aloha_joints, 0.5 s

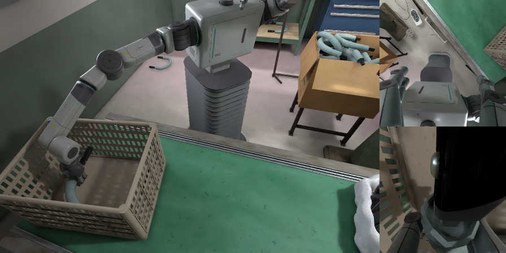R joints 102 85 -135 37 -70 59 75, 320 -918 76, -8 -25 -97, 55 80 -25, 0, tips 0 3 140, 12 1 144, -12 1 144. L joints 140 9 -78 74 -52 115 -12, 337 -53 639, 0 0 -100, 0 -100 0, 126, tips 0 75 145, 12 -74 147, -12 -74 147. Torso joints 234. Camera 970 -617 891, -63 26 -73, 44 90 -6
[2.437, 0.156, -1.357, 1.287, -0.905, 2.016, -0.201, 1.00, 0.000, 0.075, 0.145, 0.012, -0.074, 0.147, -0.012, -0.074, 0.147, 1.789, 1.486, -2.353, 0.645, -1.213, 1.026, 1.312, 0.00, 0.000, 0.003, 0.140, 0.012, 0.001, 0.144, -0.012, 0.001, 0.144, 0.234]

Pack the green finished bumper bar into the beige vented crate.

[2.432, 0.159, -1.358, 1.293, -0.906, 2.012, -0.200, 1.00, 0.000, 0.075, 0.145, 0.012, -0.074, 0.147, -0.012, -0.074, 0.147, 1.314, 1.367, -2.132, 0.448, -0.938, 0.969, 1.190, 0.00, 0.000, 0.019, 0.130, 0.012, -0.014, 0.136, -0.012, -0.014, 0.136, 0.236]
